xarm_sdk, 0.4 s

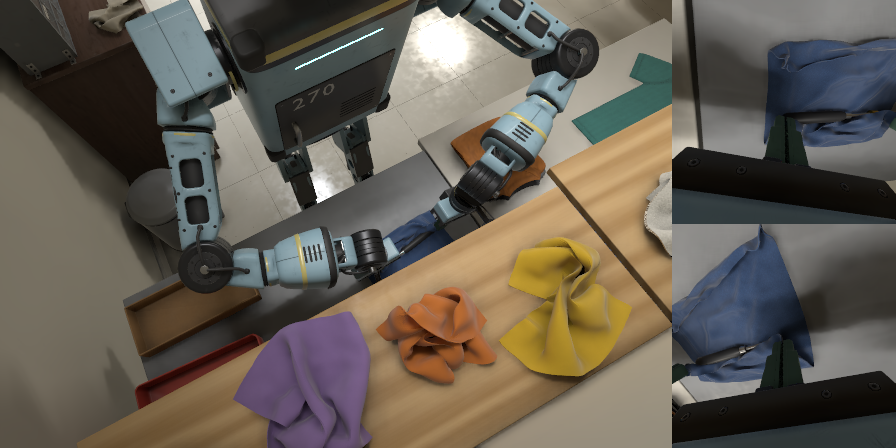R 382 -57 47, -3 18 -98, -1 -98 -18, 2. L 363 139 45, -5 -24 -97, 0 -97 24, 2. Base. Camera 610 -234 1045, -35 13 -93, 47 88 -6
right.set_servo_cartesian([381.7, -57.3, 47.0, -169.6, 2.0, -0.4])
right.set_gripper_position(12)
left.set_servo_cartesian([362.7, 138.6, 45.2, 166.0, 2.5, -0.8])
left.set_gripper_position(13)
base.move(0.0, 0.0, 0.0)

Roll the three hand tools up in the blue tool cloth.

right.set_servo_cartesian([387.2, -57.7, 43.7, -170.0, 2.9, -0.4])
right.set_gripper_position(24)
left.set_servo_cartesian([368.5, 138.3, 40.9, 167.8, 3.5, -0.7])
left.set_gripper_position(25)
base.move(0.1, 0.0, 0.0)
